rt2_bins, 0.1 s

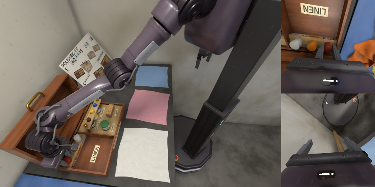R 153 -188 933, 0 0 -100, 0 100 0, 110. L 134 779 877, 3 4 -100, -74 67 0, 27. Base. Camera -237 602 1508, 56 -37 -74, -60 -80 -5

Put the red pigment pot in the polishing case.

0 128 128 128 128 128 128 0 128 127 129 128 128 128 157 128 128 128
